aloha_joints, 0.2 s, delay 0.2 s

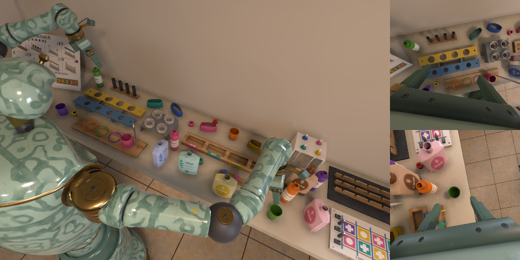R joints 99 72 -91 71 -148 110 43, 476 -643 180, 1 -38 -92, -99 -16 5, 70. L joints 125 61 -95 100 -116 110 -12, 504 321 333, 29 -8 -95, -29 -96 0, 110. Torso joints 341. Base. Camera -31 -543 902, 59 32 -74, 55 -83 8
[2.181, 1.058, -1.665, 1.753, -2.018, 1.922, -0.203, 1.00, 1.732, 1.259, -1.592, 1.244, -2.576, 1.918, 0.759, 0.64, 0.341, 0.000, 0.000, 0.000]

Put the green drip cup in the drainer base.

[2.182, 1.059, -1.666, 1.754, -2.018, 1.923, -0.203, 1.00, 1.503, 1.192, -1.533, 1.036, -2.480, 1.632, 0.990, 0.64, 0.341, 0.000, 0.000, 0.000]
